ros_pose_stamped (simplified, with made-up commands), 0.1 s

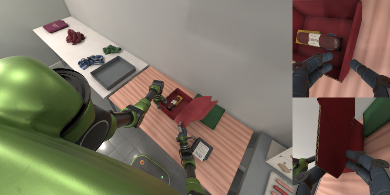R 509 -24 135, 90 42 -14, 14 -58 -80, 19, tips 0 -19 145, 12 17 147, -12 16 147. L 602 184 112, 30 -37 -88, -93 8 -35, 32, tips 0 25 145, 12 -24 147, -12 -24 147. Base. Camera 93 39 1005, 46 30 -84, 54 -84 0
right_pose: {position: {x: 0.5090, y: -0.0244, z: 0.1349}, orientation: {x: -0.732, y: 0.188, z: -0.506, w: 0.415}}
right_gripper: {position: 0.0190}
right_thumb: {thumb_x: 0.0000, thumb_y: -0.0193, thumb_z: 0.1451}
right_index: {index_x: 0.0115, index_y: 0.0173, index_z: 0.1467}
right_middle: {middle_x: -0.0115, middle_y: 0.0164, middle_z: 0.1467}
left_pose: {position: {x: 0.6016, y: 0.1839, z: 0.1125}, orientation: {x: 0.632, y: -0.736, z: 0.243, w: 0.008}}
left_gripper: {position: 0.0321}
left_thumb: {thumb_x: 0.0000, thumb_y: 0.0252, thumb_z: 0.1454}
left_index: {index_x: 0.0115, index_y: -0.0239, index_z: 0.1467}
left_middle: {middle_x: -0.0115, middle_y: -0.0240, middle_z: 0.1465}
base: {forward: 0.0000, left: 0.0000, turn_left: 0.000}

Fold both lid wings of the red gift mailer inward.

right_pose: {position: {x: 0.5089, y: -0.0244, z: 0.1346}, orientation: {x: -0.732, y: 0.188, z: -0.506, w: 0.415}}
right_gripper: {position: 0.0176}
right_thumb: {thumb_x: 0.0000, thumb_y: -0.0183, thumb_z: 0.1454}
right_index: {index_x: 0.0115, index_y: 0.0178, index_z: 0.1463}
right_middle: {middle_x: -0.0115, middle_y: 0.0160, middle_z: 0.1463}
left_pose: {position: {x: 0.6044, y: 0.1835, z: 0.1123}, orientation: {x: 0.615, y: -0.760, z: 0.210, w: -0.007}}
left_gripper: {position: 0.0322}
left_thumb: {thumb_x: 0.0000, thumb_y: 0.0246, thumb_z: 0.1457}
left_index: {index_x: 0.0115, index_y: -0.0236, index_z: 0.1462}
left_middle: {middle_x: -0.0115, middle_y: -0.0236, middle_z: 0.1464}
